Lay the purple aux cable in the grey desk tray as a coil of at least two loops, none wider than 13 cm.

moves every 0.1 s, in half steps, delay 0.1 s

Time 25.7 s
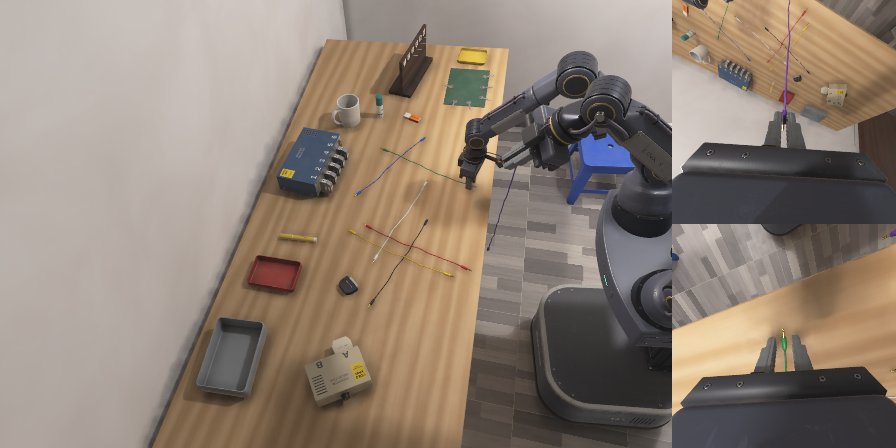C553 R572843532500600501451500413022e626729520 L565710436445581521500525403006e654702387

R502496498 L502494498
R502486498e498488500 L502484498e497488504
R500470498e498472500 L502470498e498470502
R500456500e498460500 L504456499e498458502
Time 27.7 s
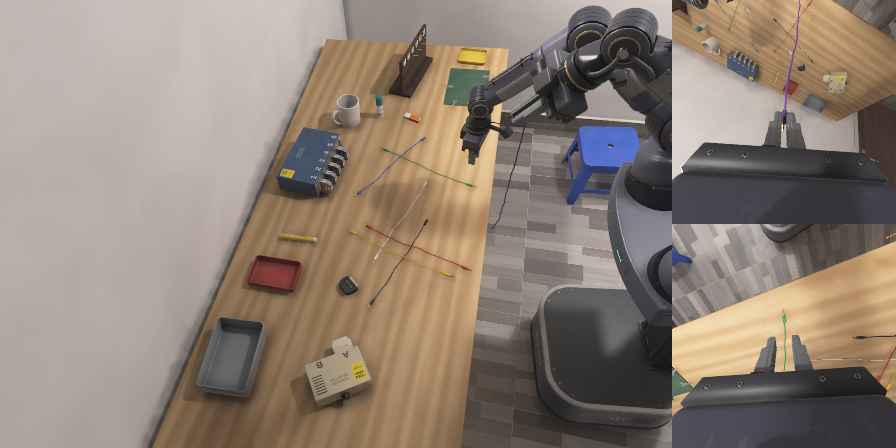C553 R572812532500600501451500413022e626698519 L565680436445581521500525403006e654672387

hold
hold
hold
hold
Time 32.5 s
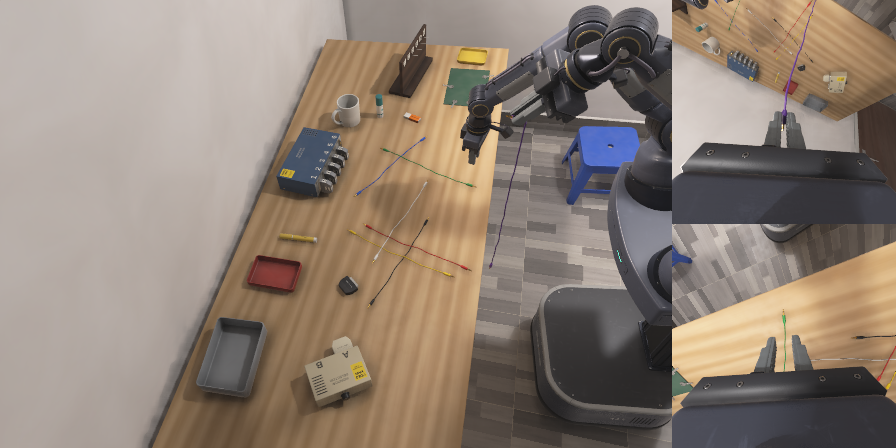C553 R572812532500600501451500413022e626698519 L565679436445581521500525403006e654672387

hold
hold
hold
hold
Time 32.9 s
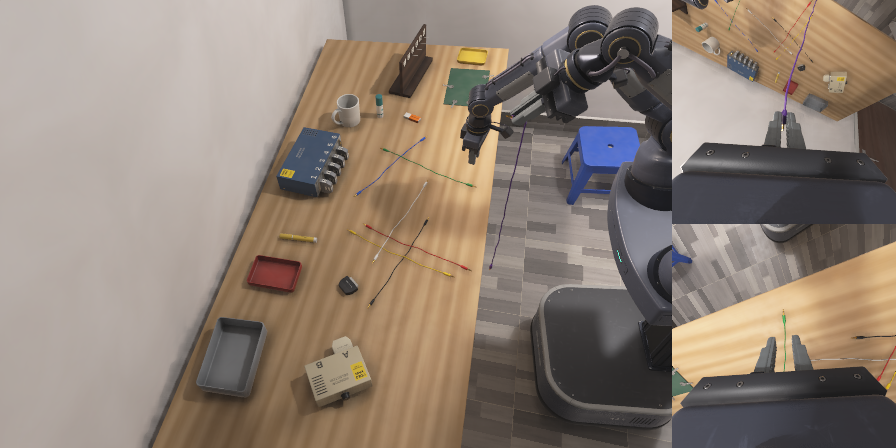C553 R572812532500600501451500413022e626698519 L565679436445581521500525403006e654672387

hold
hold
hold
hold
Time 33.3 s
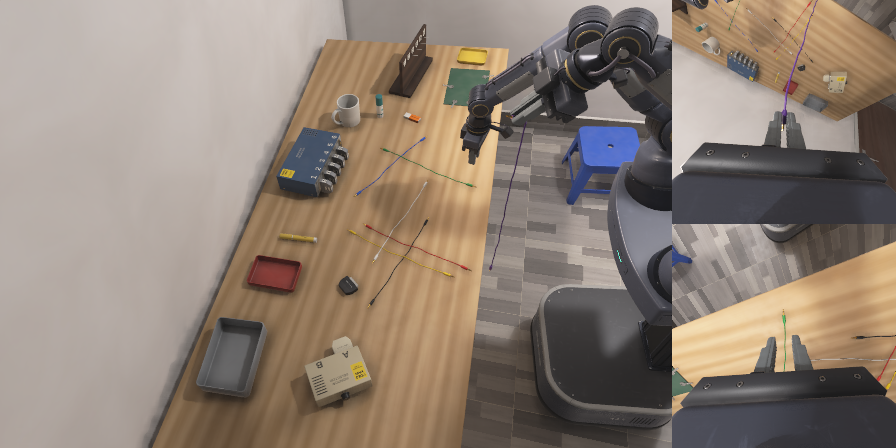C553 R572812532500600501451500413022e626698519 L565679436445581521500525403006e654672387

hold
hold
hold
hold
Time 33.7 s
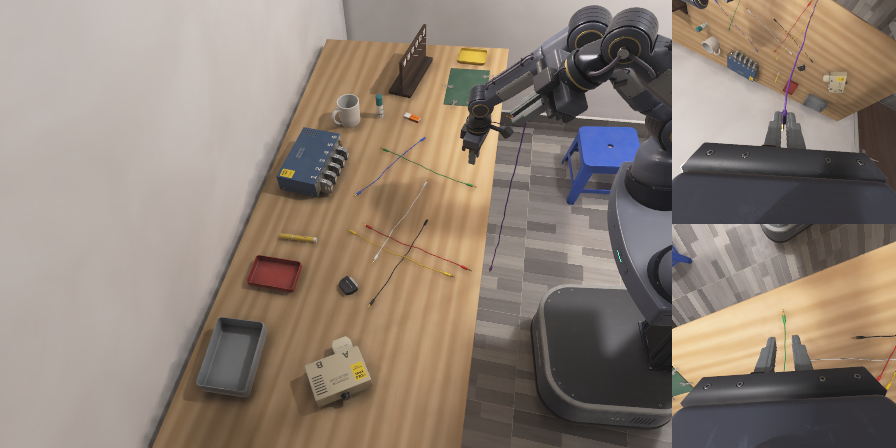C553 R572812532500600501451500413022e626698519 L565679436445581521500525403006e654672387

hold
hold
hold
hold
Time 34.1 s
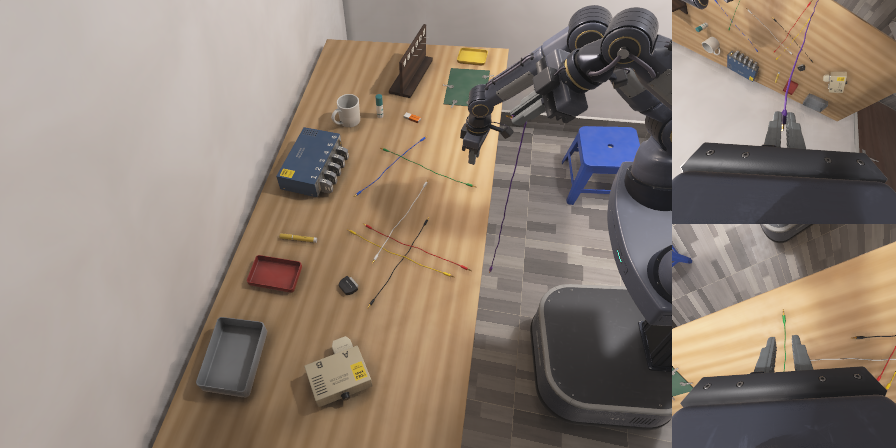C553 R572812532500600501451500413022e626698519 L565679436445581521500525403006e654672387

hold
hold
hold
hold
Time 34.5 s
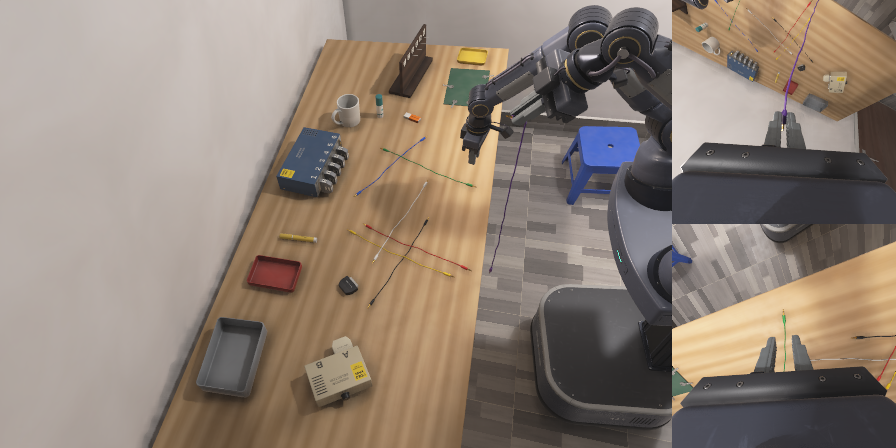C553 R572812532500600501451500413022e626698519 L565679436445581521500525403006e654672387

hold
hold
hold
hold
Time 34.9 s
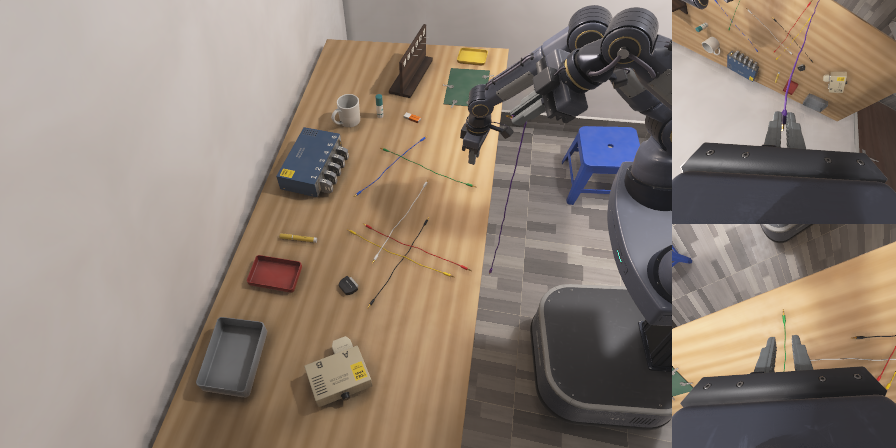C553 R572812532500600501451500413022e626698519 L565679436445581521500525403006e654672387

hold
hold
R504490478497492508503 L497496495489516506500
R504480454495484515506 L490492490475532514500
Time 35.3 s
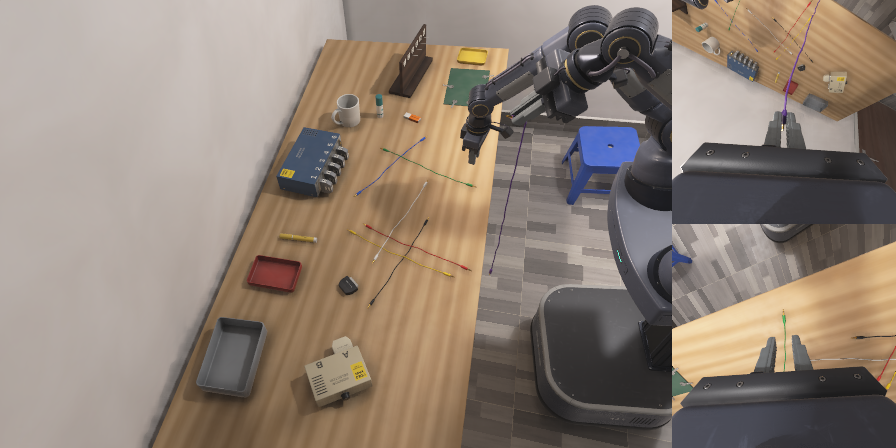C553 R572812531498600500453499412022e627697520 L564679436445581521496522403006e653672387

R505470428494478523500 L482488485460550521500
R506464412493472529510 L475486479446564529500
R507462406494470533500 L471486479440572530500
R510460402496470534503 L471486479435572531500
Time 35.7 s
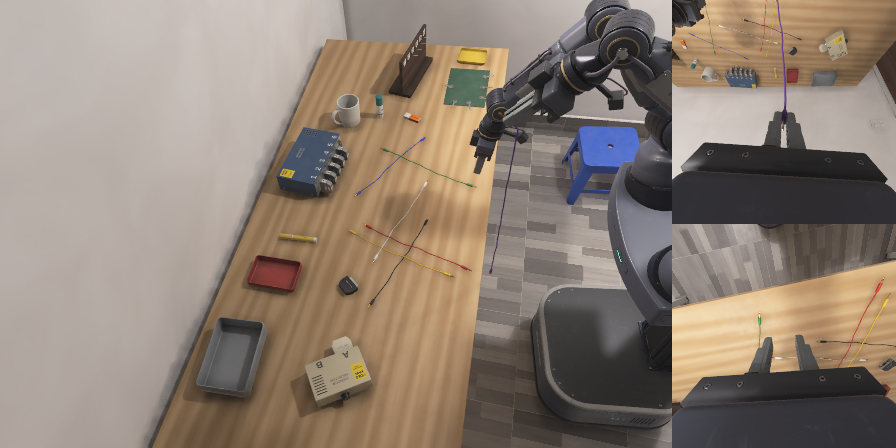C553 R573805514479598493471487405032e637688518 L559677433439577518454484413006e652672387

R508460398497468536500 L469488478431574530500
R508460400499468536504 L471488479429572530500
R508458400499470536500 L469490478426570529500
R508458400501472537504 L471492479426568529500
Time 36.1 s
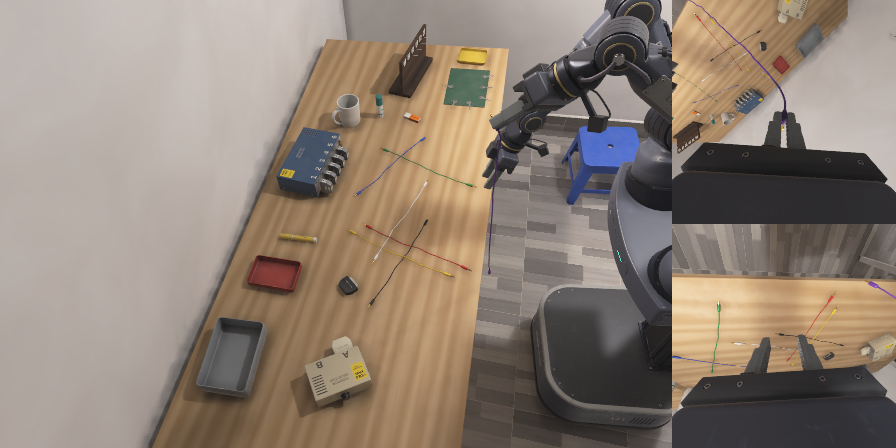C553 R574797493457589485498482402039e645682514 L552675428431571514429438466006e650673385

R509460396503472539500 L469496478422568526500
R509458394505472540504 L469496478420566526500
R509458396509474540500 L469498478420564526500
R508458400509476540503 L471498479418562524500
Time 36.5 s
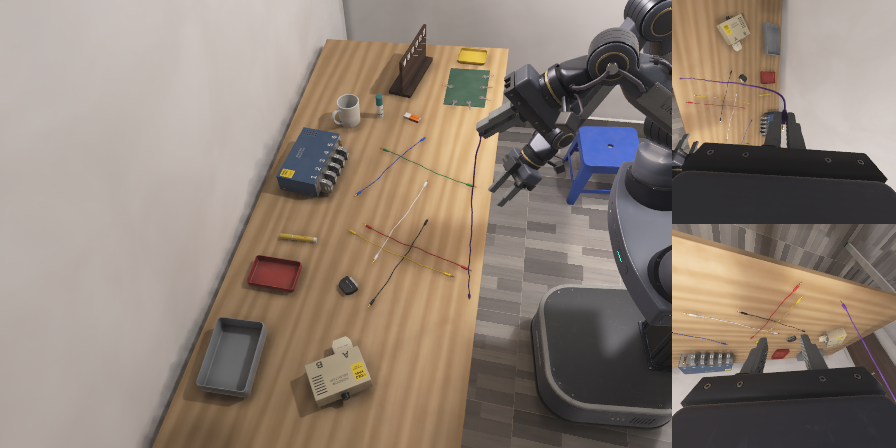C553 R576789473439576478519488403047e649678502 L546674424425565510440426530006e650673384

R507466416508480534500 L473498479418560524500
R506474436507486528500 L471498482417558521500
R504484466503492515500 L471498482417554521500
L473498483417552519500
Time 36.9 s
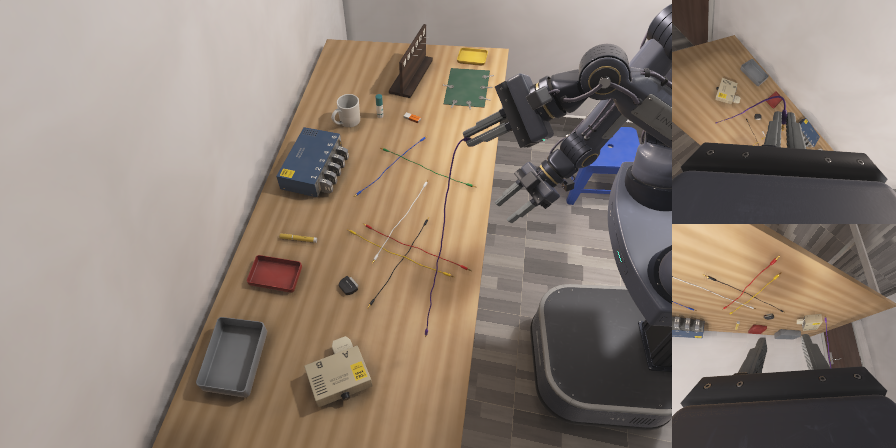C553 R577783457426563474533500406050e654676483 L539674420419558507476456587006e649674382

R502498500 L473498483415550519500
R502500500500500500500 L475496483421544518500
L482498487439534513500
L491498492460522507500
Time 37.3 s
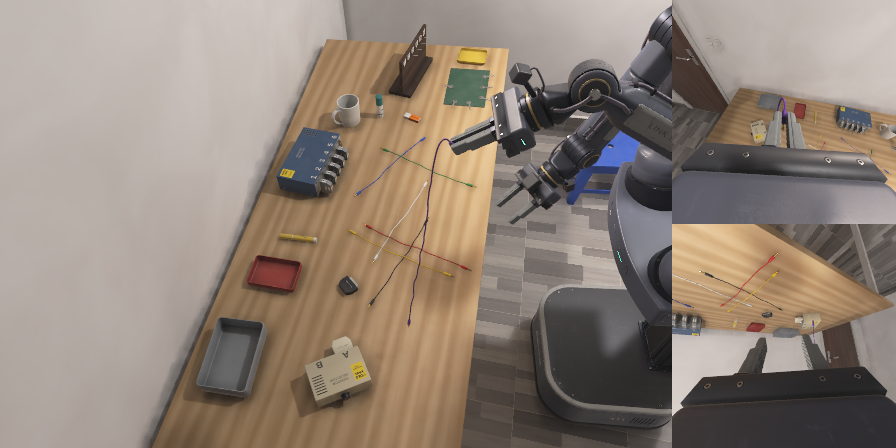C553 R577783457426562474534500406050e654676482 L533674416413550505512511599006e648674380

L498498498481510505500
L500498500
hold
hold
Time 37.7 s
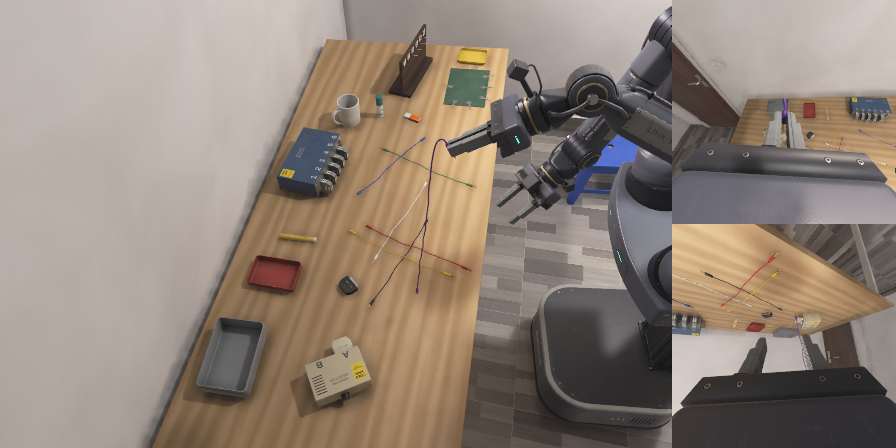C553 R577783457426562474534500406050e654676482 L532674415412548504518524595006e648674379

hold
hold
hold
hold
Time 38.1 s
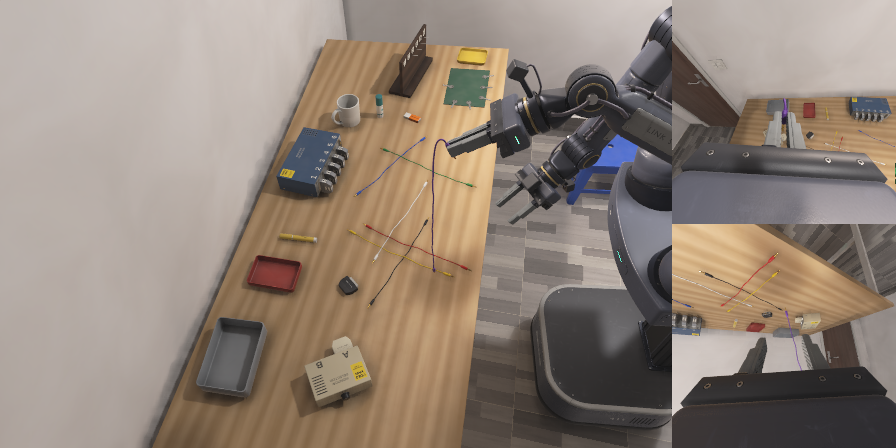C553 R577783457426562474534500406050e654676482 L532674415412548504518524596006e648674379

hold
hold
hold
hold
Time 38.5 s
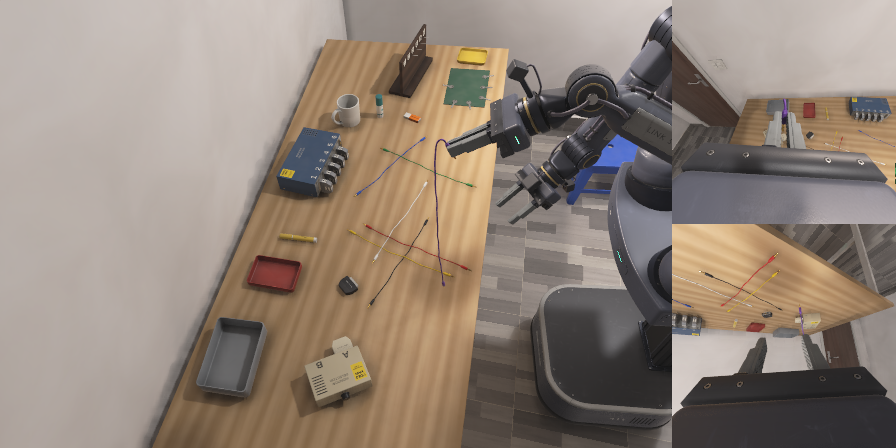C553 R577783457426562474534500406050e654676482 L532674415412548504518524596006e648674379

hold
hold
hold
hold
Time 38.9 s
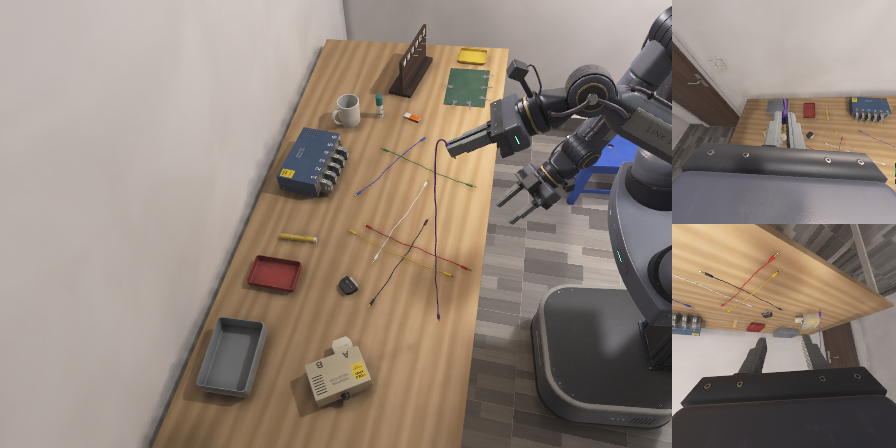C553 R577783457426562474534500406050e654676482 L532674415412548504518524596006e648674379

hold
hold
hold
hold
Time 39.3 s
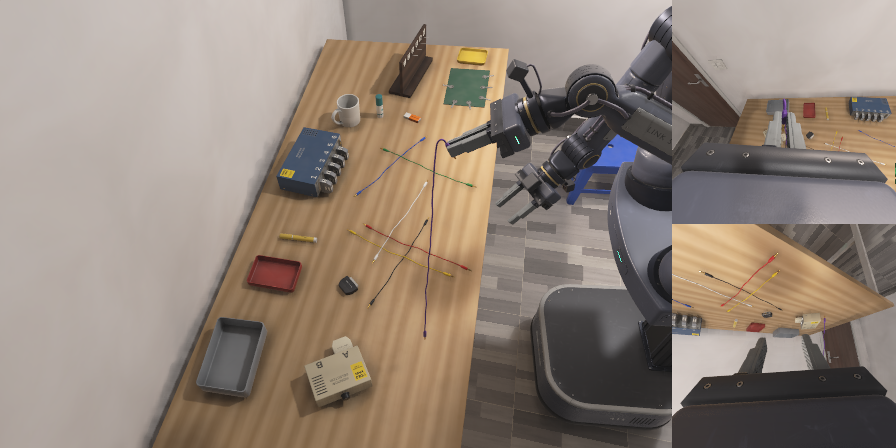C553 R577783457426562474534500406050e654676482 L532674415412548504518524596006e648674379

hold
hold
hold
hold
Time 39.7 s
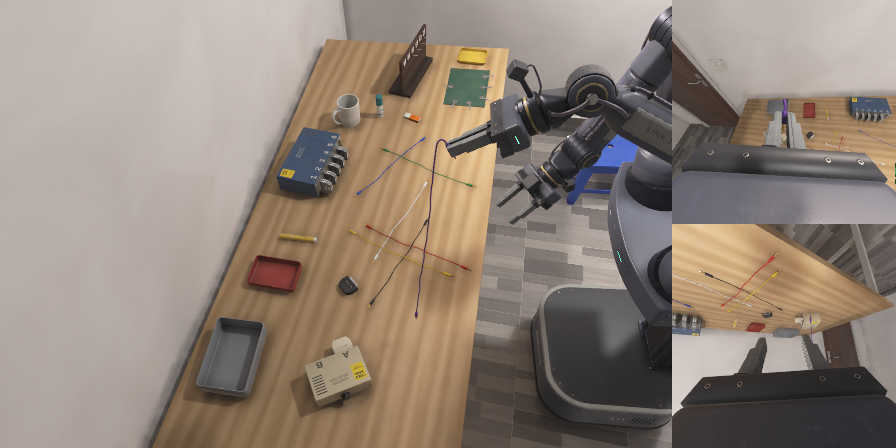C553 R577783457426562474534500406050e654676482 L532674415412548504518524596006e648674379

hold
hold
hold
hold
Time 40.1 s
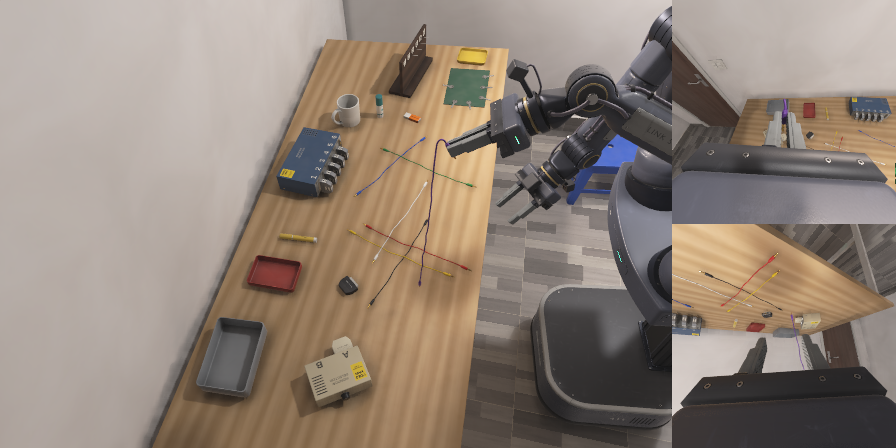C553 R577783457426562474534500406050e654676482 L532674415412548504518524596006e648674379

hold
hold
hold
hold
